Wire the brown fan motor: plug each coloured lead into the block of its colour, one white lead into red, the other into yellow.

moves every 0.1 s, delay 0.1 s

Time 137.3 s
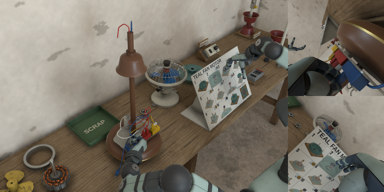C537 R604681536500600500438500578080t513490603i518589604m503590605r489590602e669654474 L488721467448515584415500447000t506460603i520449606m505457605r491464547e528671381

L502489499t506493498m500504498
Lt502494498i499509497
Lm500503499
Li499508498
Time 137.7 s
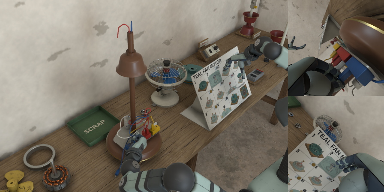C537 R603681536500600500438500578080t513490603i518589604m503590605r489590602e669654474 L488718467448516584415500447000t514461604i521449606m506457605r491464547e529670380

L501502499t500490496i498510497m499505498
L501510498t500486494i497512496m499507496
L501513498t500490496i497510497m499505497
L500511498t501488495i498510496
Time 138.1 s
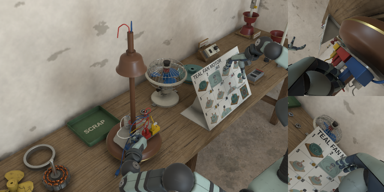C537 R604680536500600501438499578080t513490603i518589604m503590605r489590602e669653474 L489719467448514584415500447000t512461604i521450606m505458605r491464547e528671381

Lt502486494i498511496m499505497
Lt503484493m500506496
Li498511496
L500506498t503488495i498509497m500504498
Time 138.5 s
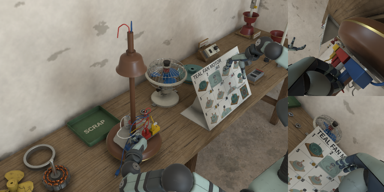C537 R604681536500600500438500578080t513490603i518589604m503590605r489590602e669654474 L489720467448514584415500447000t511461604i520450606m505457604r491464547e528671381

L501502499t502501499i499501499m500495500r501501503
L503499497t501517501i500491500m500485501r501502506
L506498493t501522501i500488500m500483501r500501506
L511496488500500499500t501523500i500488499m500485500r500501505
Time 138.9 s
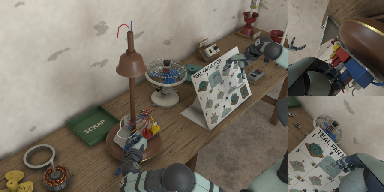C537 R603681536500600500438500578080t513490603i518589604m503590605r489590602e669654474 L489719467448516584415500447008t512469604i520446606m506449605r492465551e529670380

L518493485501499498500t501514499i500494499m500492500r500501503
L526493487502498496500t500504500r500501502
L534494493503497494500
L540496503503496492500
